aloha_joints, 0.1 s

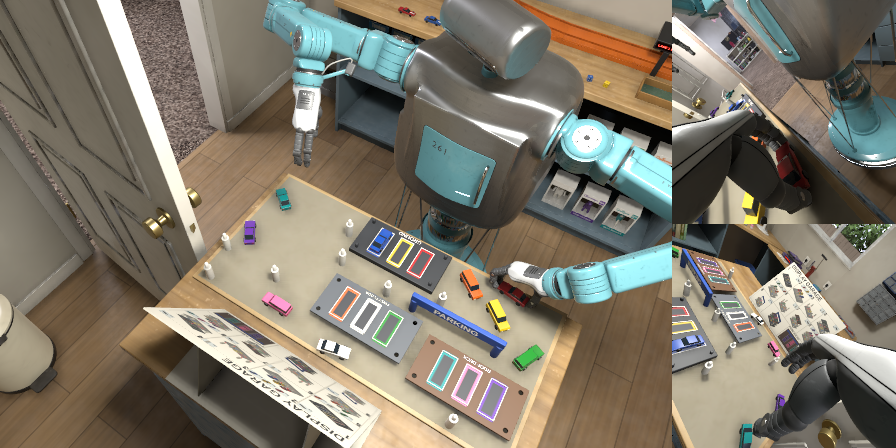R joints 126 76 -87 133 95 -76 35, 403 -249 1110, 0 0 -100, 90 44 0, 80, tips 15 0 124, 21 94 125, 4 94 125. L joints 71 90 -80 129 114 -58 -68, 302 284 892, 0 0 -100, 8 100 -1, 68, tips 15 -5 124, 21 -88 125, 4 -89 125. Torso joints 268. Base. Camera 1009 279 1910, -48 -35 -81, -62 79 2
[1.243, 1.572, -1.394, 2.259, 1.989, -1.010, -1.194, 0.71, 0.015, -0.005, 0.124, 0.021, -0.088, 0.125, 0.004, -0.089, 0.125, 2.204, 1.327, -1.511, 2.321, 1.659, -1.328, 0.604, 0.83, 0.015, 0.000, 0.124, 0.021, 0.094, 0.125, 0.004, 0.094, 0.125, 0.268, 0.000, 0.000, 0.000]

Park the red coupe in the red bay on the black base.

[1.308, 1.457, -1.320, 2.261, 2.009, -1.157, -1.154, 0.55, 0.015, -0.013, 0.124, 0.021, -0.080, 0.125, 0.004, -0.087, 0.125, 2.203, 1.327, -1.512, 2.319, 1.659, -1.327, 0.602, 0.83, 0.015, -0.001, 0.124, 0.021, 0.094, 0.125, 0.004, 0.094, 0.125, 0.268, 0.000, 0.000, 0.000]
